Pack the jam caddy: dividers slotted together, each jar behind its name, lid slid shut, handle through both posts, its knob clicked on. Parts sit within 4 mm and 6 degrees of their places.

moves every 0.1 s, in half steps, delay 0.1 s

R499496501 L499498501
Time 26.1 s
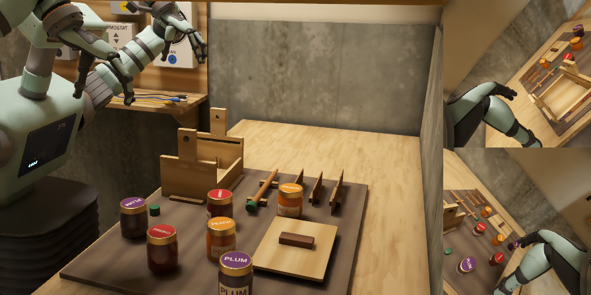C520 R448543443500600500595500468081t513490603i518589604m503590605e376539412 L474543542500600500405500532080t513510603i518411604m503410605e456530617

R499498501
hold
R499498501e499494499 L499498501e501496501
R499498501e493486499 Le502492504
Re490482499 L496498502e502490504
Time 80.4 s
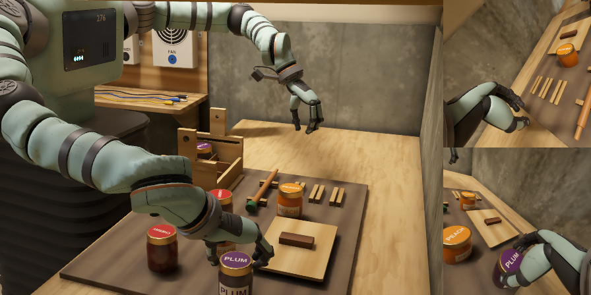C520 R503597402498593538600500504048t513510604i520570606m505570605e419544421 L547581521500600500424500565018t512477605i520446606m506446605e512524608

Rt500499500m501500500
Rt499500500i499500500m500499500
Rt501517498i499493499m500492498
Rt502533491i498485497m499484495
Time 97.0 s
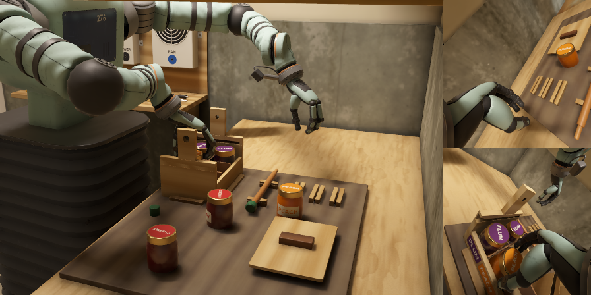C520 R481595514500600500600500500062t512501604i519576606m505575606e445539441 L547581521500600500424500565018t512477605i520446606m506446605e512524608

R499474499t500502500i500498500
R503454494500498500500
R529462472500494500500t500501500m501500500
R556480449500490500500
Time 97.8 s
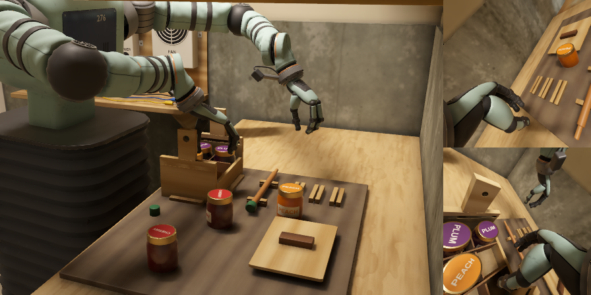C520 R496588501500600501600500508059t513503604i520575605m506575606e440530432 L547581521500600500424500565018t512477605i520446606m506446605e512524608

R574494432499488499500e494480492
R573496434500490497500e500488497
R573496434500490497500
R574496432499488499500
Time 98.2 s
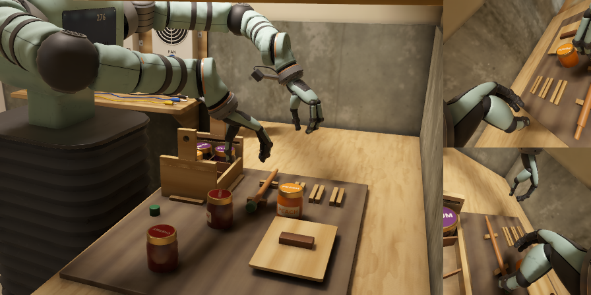C520 R513587486500600500599500516059t513503604i520575605m506575606e439527430 L547581521500600500424500565018t512477605i520446606m506446605e512524608

R573496434499488499500
R566500438499490499500
R545516457499492499500
R522530479499492499500
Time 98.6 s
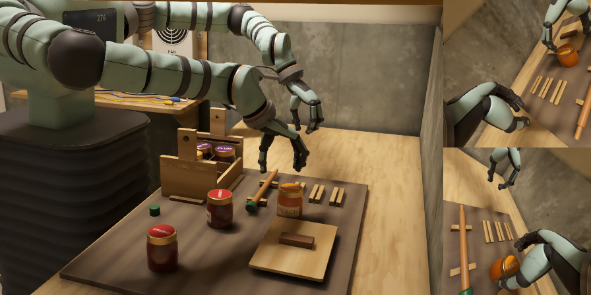C520 R530587471500600500597500525059t513503604i520575605m506575606e442526433 L547581521500600500424500565018t512477605i520446606m506446605e512524608

R504522493
R499506499
hold
hold
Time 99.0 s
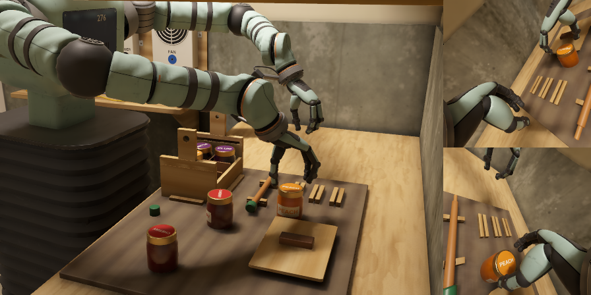C520 R533592468500600500596500528059t513503604i520575605m506575606e444530436 L547581521500600500424500565018t512477605i520446606m506446605e512524608

hold
hold
R496496502
R496496504
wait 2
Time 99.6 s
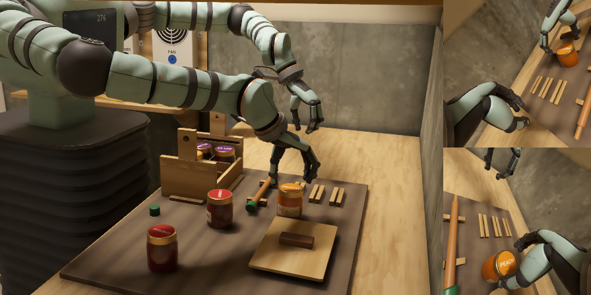C520 R533592468500600499596500528059t513503604i520575605m506575606e444530436 L547581521500600500424500565018t512477605i520446606m506446605e512524608

hold
R496508499501500501500t500505500i500495500m500495500
R494518500
R494518500t500505500m500495500
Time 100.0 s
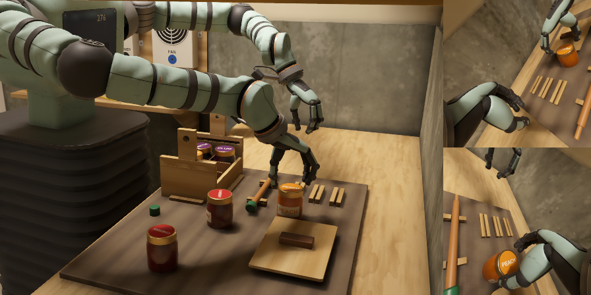C520 R533594468499600500596501528054t513505604i520572605m506572606e444531436 L547581521500600500424500565018t512477605i520446606m506446605e512524608

R497516500t500505500i500495500m500495500
R497508500t500505500i500495500m500494500
R497500500i500495500m500499500
Rt500501500i500500499m500499499
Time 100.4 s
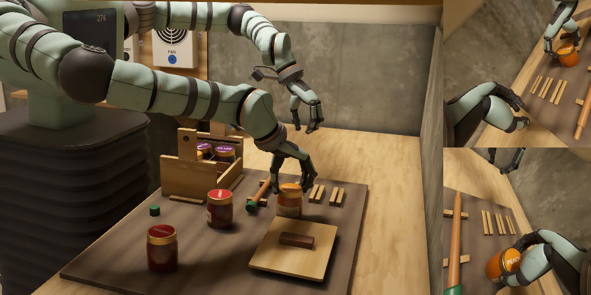C520 R532597468499600500596500528045t513510605i520567605m506568606e444533437 L547581521500600500424500565018t512477605i520446606m506446605e512524608

Rt501517498i499493499m499492498
R497498500t502533491i499485497m499483495
Rt504543483i498478495m499478492
R497494500t504542484
R496476502t504542483i498477494m500476492
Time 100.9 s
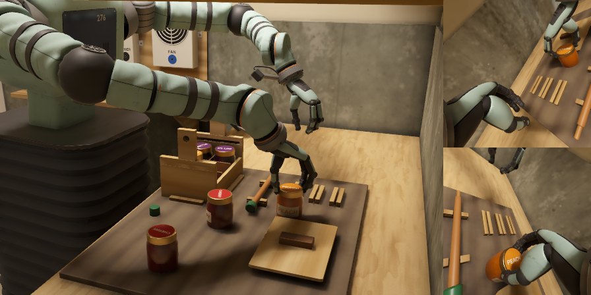C520 R532597468499600500596501528041t513513604i520566605m505567605e444533437 L547581521500600500424500565018t512477605i520446606m506446605e512524608

R490456507t503539485i498478495m500477493
R470452529t503540484
R447460554t503537487i497481496m499479494
R434466564t504541484i497479495m499477492
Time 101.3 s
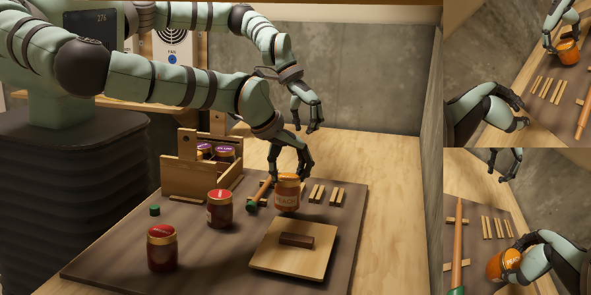C520 R530590471500600500596500528041t513513605i521565605m506567605e442529434 L547581521500600500424500565018t512477605i520446606m506446605e512524608

R434468567t504543482i497477494m499476491
R434472567501498501500
R433472569e500482497
R434472567501500501500e504480501
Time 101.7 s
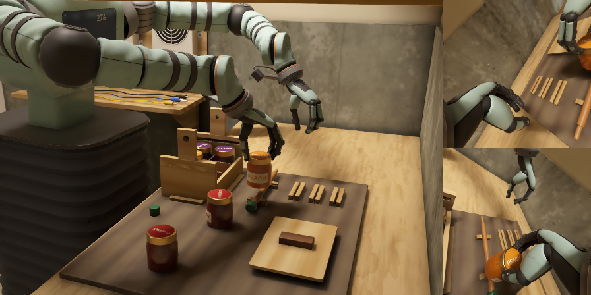C520 R516584486500600500596500529040t513513605i521565605m506567606e439524430 L547581521500600500424500565018t512477605i520446606m506446605e512524608

R434472567
R434470567
R437472564
R449478551
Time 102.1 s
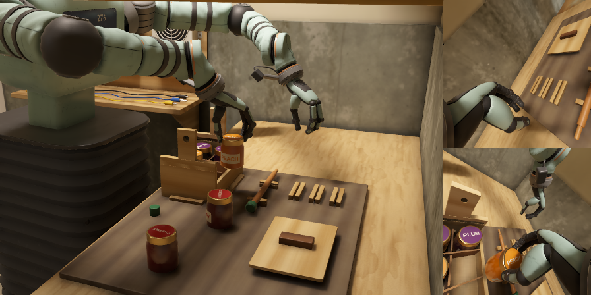C520 R502579500500600500596500528040t512513605i521565605m506567606e441521431 L547581521500600500424500565018t512477605i520446606m506446605e512524608

R463482537
R479488519
hold
hold
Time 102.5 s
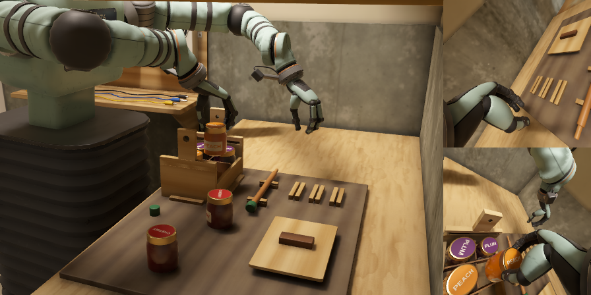C520 R494576509500600501596500528040t512513605i521565605m506567606e443519433 L547581521500600500424500565018t512477605i520446606m506446605e512524608

hold
hold
R500516503
R500534503499498501500
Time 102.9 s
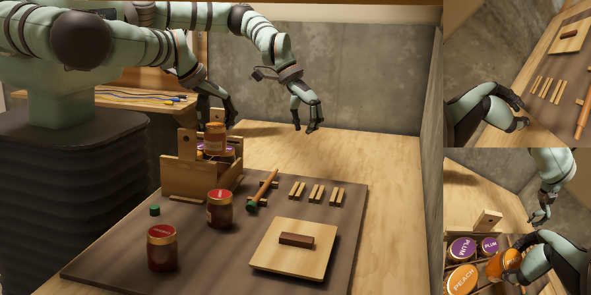C520 R494576509500600501596500528040t512513605i521565605m506567606e443519433 L547581521500600500424500565018t512477605i520446606m506446605e512524608

R499542501t506543482
R499544501499500499500
R497546500
R497544500
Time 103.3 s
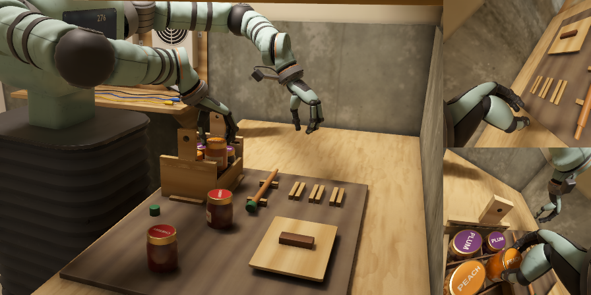C520 R495586509499600500596501529040t514513605i521565605m506566605e444526435 L547581521500600500424500565018t512477605i520446606m506446605e512524608

R499538499
R499530499
R497516500
hold
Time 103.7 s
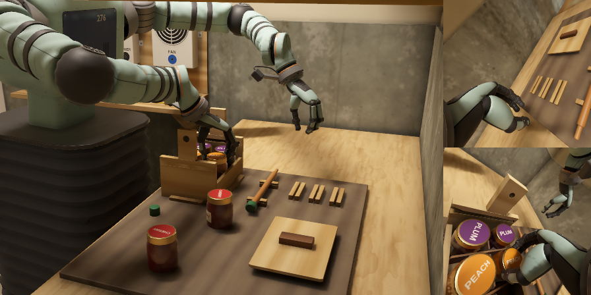C520 R495595509499600500596501529040t514513605i521565605m506566605e443533436 L547581521500600500424500565018t512477605i520446606m506446605e512524608

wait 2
Rt502524494i498488498m499488497
Rt500501500i500500501m500499500
Rt500499500i500501500m500501500
Rt500499500i500501500m500502500
R496500499t500499500i500502500m500502500
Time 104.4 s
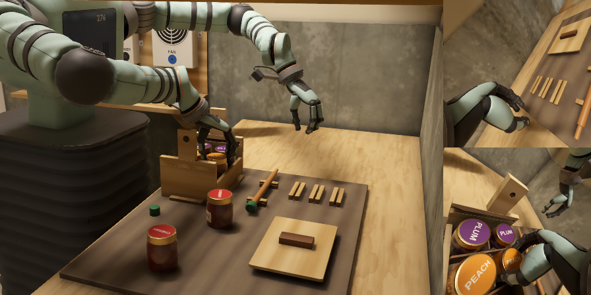C520 R495595509500600500596501529044t514510605i521567606m506567606e443534436 L547581521500600500424500565018t512477605i520446606m506446605e512524608

Rt500499500i500503500m500502500
Rt500492500i500509500m500508500
Ri499510500m500510500
Rt499495500i499506500m500507500
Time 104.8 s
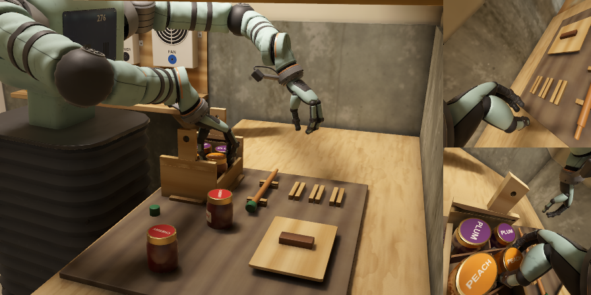C520 R495595509499600500596501529051t514508605i521571606m506571606e443534436 L547581521500600500424500565018t512477605i520446606m506446605e512524608

Ri499500500m500501500
R497484500t499501500m500497500
R499458499i500498500
R509448478500502500500
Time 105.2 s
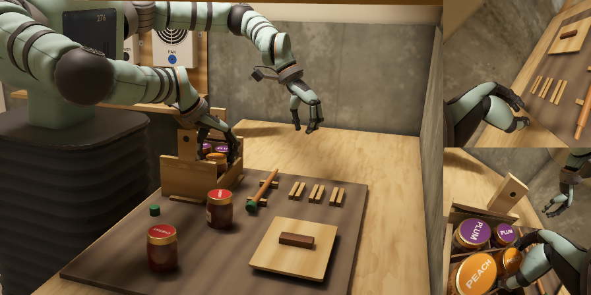C520 R494594509499600500596501529061t513503605i520576606m506577606e443533435 L547581521500600500424500565018t512477605i520446606m506446605e512524608

R522454444497506500500
R527464416496506499500e471454464
R519470403496506499500
R501478400496506499500
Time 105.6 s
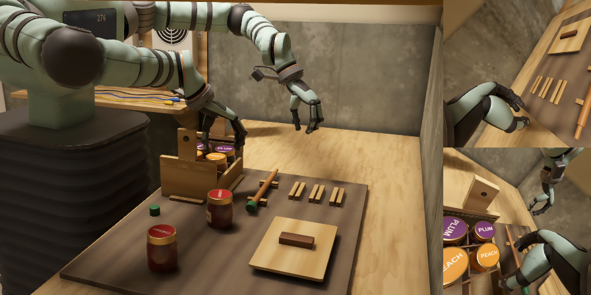C520 R499585498500600498597501526059t513504605i520575606m506575606e439524430 L547581521500600500424500565018t512477605i520446606m506446605e512524608

R478488400496506499500
R463494405496508499500
R456496407496508499500
R454498405494506500500
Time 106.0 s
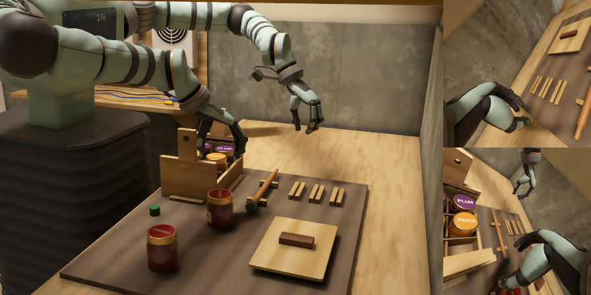C520 R496582476501600495598500521059t513504605i520575606m506575606e425519419 L547581521500600500424500565018t512477605i520446606m506446605e512524608

R454498405494506500500
R456498407496506499500
R456498407497506500500
R454498405496506502500
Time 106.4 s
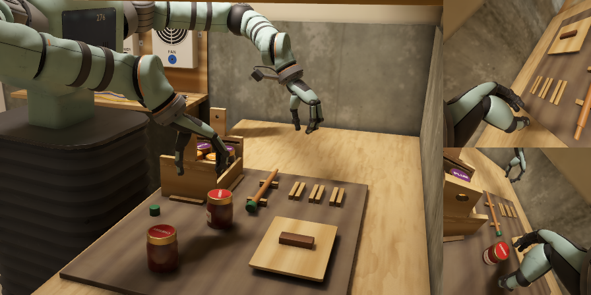C520 R486582455501600492599500517059t513504605i520575606m506575606e406515411 L547581521500600500424500565018t512477605i520446606m506446605e512524608

R454498405494506500500
R457506411496506499500e440476496
R459522418494508500500
R470534439494508500500
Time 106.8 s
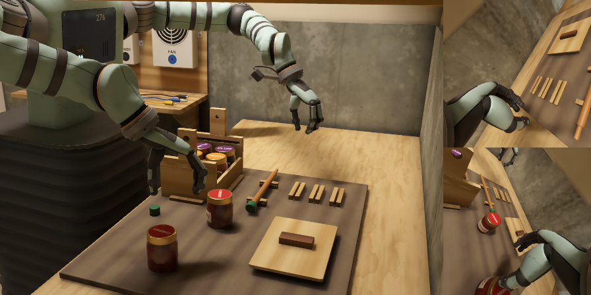C520 R476583433501599489599500512059t513504605i520575606m506575606e390509409 L547581521500600500424500565018t512477605i520446606m506446605e512524608

R485544469
R493536490497502500500
R497516500
hold
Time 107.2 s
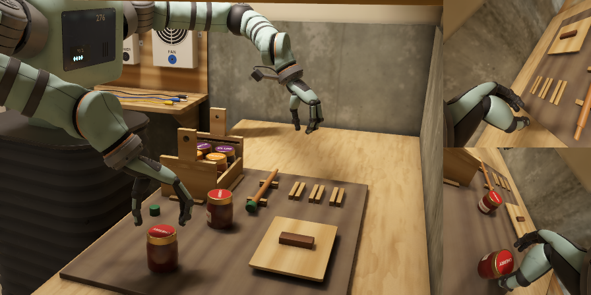C520 R472592424501599487600501509059t513504605i520575606m506575606e387512409 L547581521500600500424500565018t512477605i520446606m506446605e512524608

hold
hold
hold
R500496503
R501496501
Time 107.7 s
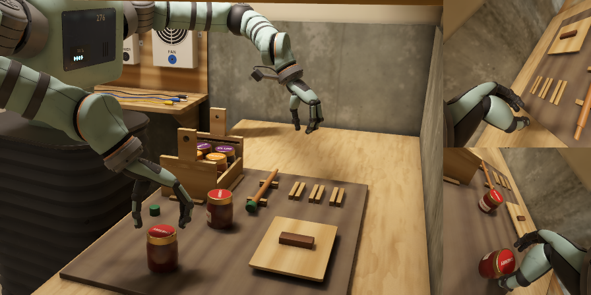C520 R472592424501599486600501508059t513504605i520575606m506575606e387512409 L547581521500600500424500565018t512477605i520446606m506446605e512524608

hold
hold
hold
R497506503500502500500t500504500i500496500m500495500
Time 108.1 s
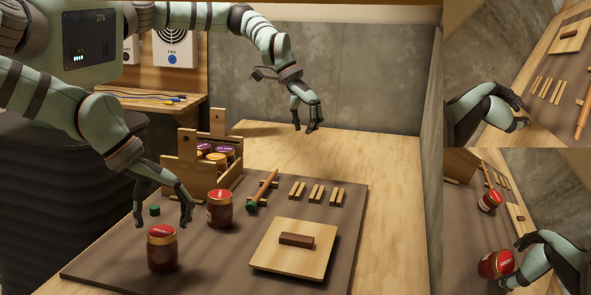C520 R473592424501599486600501508059t513504605i520575606m506575606e387512409 L547581521500600500424500565018t512477605i520446606m506446605e512524608

R499516504
R499520504m500495500
R497518503t500503500i500496500m500495500
R497510503t500504500i500496500m500495500
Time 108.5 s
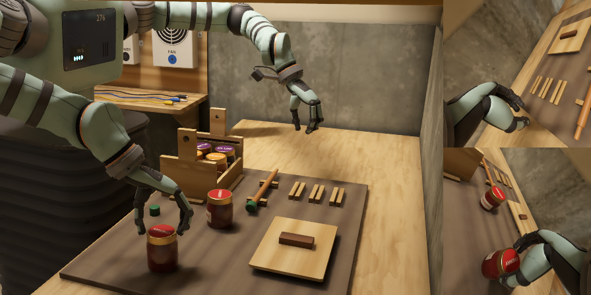C520 R472596425500599486600501507051t513507605i520571606m506570606e388515409 L547581521500600500424500565018t512477605i520446606m506446605e512524608

Ri500496500m500494500
Rt500504500i500495500m500500499
R499496501t500499500i500495500
Ri500495500
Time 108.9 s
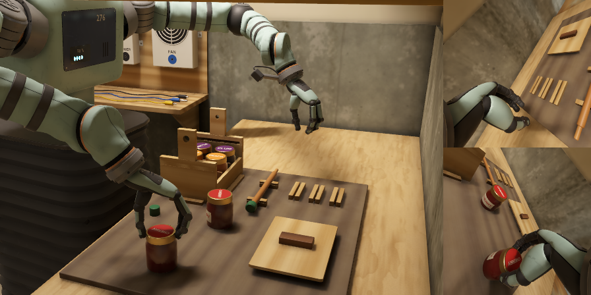C520 R472597425500599486600501507045t513509605i520566606m506567605e388516409 L547581521500600500424500565018t512477605i520446606m506446605e512524608

Rt501516498i499493499m499491499
R499492501t502533492i498486497m499483496
R499472501499502499500t504545484i498479494m499478493
R499446504i498479494
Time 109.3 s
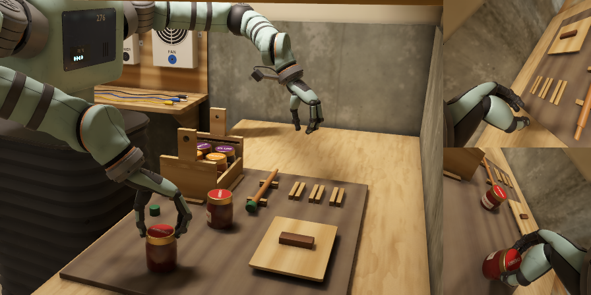C520 R472596425500599486600501507042t513511605i520565606m505565605e388516409 L547581521500600500424500565018t512477605i520446606m506446605e512524608

R499430527500504500500t504544483i498476493m500477492
R500424555500506500500
R502430576500506500500
R504440586
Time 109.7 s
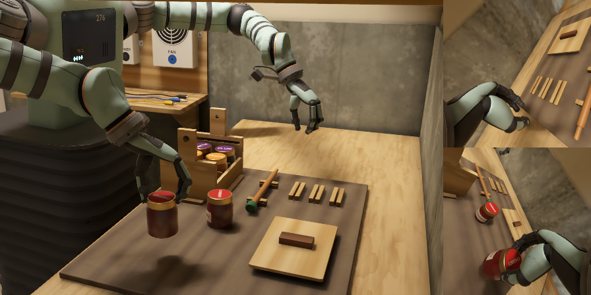C520 R473582432500599486600500504041t512511605i522564605m507565605e387510409 L547581521500600500424500565018t512477605i520446606m506446605e512524608

R504446589501504501500
R504446589501506501500e555486505
R503446590500506500500e563482509 Le501494496
R503446590500506500500t506544482m498476491e568480512
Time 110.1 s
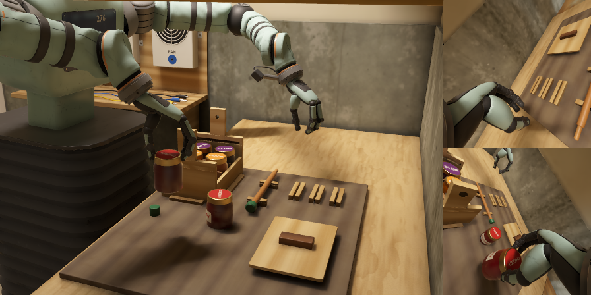C520 R474570452499599486600501499041t512511605i522564605m507565605e395507410 L547581521500600500424500565018t512477605i520446606m506446605e512524608

R503444590500506500500
R502446592500506500500
R503446590500506500500
R504446589
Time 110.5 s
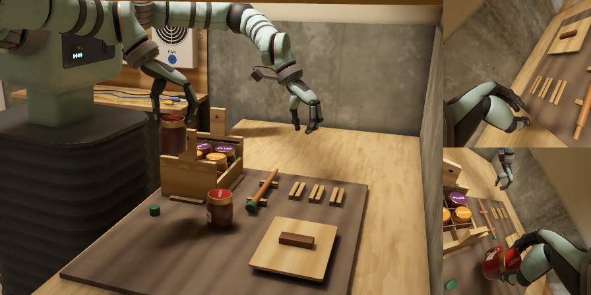C520 R475559471499599486600500495040t512511605i522564605m507565605e412502415 L547581521500600500424500565018t512477605i520446606m506446605e511522607

R504446589501504501500
R503448590503506500500t507544482i495477493
R502466592501508499500
R500494588500508500500
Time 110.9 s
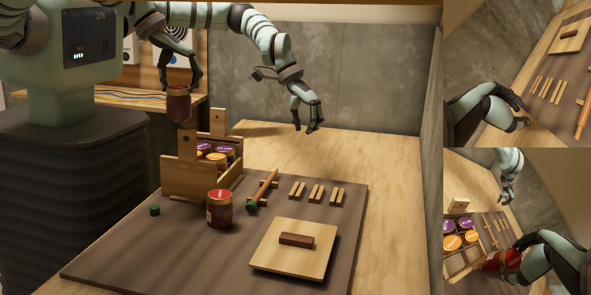C520 R476548491498599487600500491041t514511605i521564605m507565605e430490427 L547581521500600500424500565018t512477605i520446606m506446605e511522607

R501540561500508500500
R500578530500508500500
R499594507503506500500
R496594499503506500500
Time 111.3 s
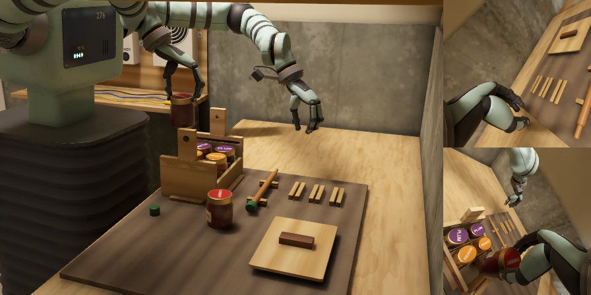C520 R477560503497599486599501484041t517511605i519564605m506564605e445490442 L547581521500600500424500565018t512477605i520446606m506446605e511522607

R494576497
R496554499500502500500t501544482m498478491
R496526502
R496506502
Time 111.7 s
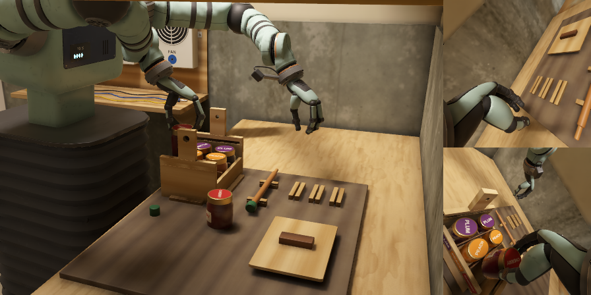C520 R477576502497599486598501482040t517511605i519564605m504564605e450503444 L547581521500600500424500565018t512477605i520446606m506446605e511522607

Rt500544482
hold
hold
Rt499544482
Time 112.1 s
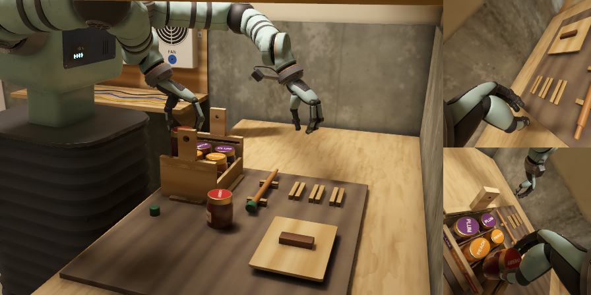C520 R476576502497599487598501482040t516511605i519564605m503564605e450504444 L547581521500600500424500565018t512477605i520446606m506446605e511522607

hold
R497496497
hold
hold
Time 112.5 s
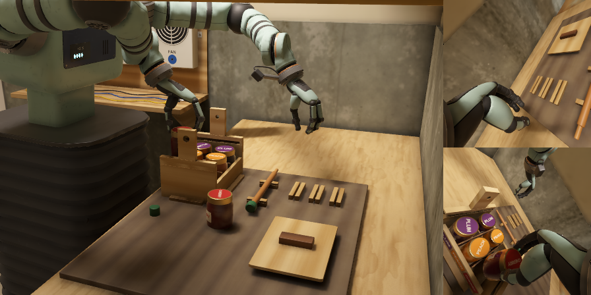C520 R476576502497599487598501482040t514511605i519564605m503564605e450504443 L547581521500600500424500565018t512477605i520446606m506446605e511522607

Rt501544482i499477493
hold
R497498500
R497512494
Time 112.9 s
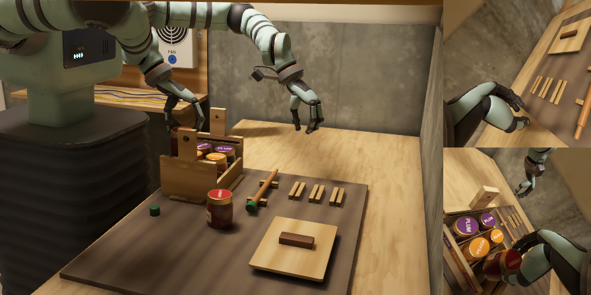C520 R476576502497599487598501482040t512511605i520564605m503564605e450504443 L547581521500600500424500565018t512477605i520446606m506446605e511522607

R495530490
R495540490499500499500
R497542494
R497544500
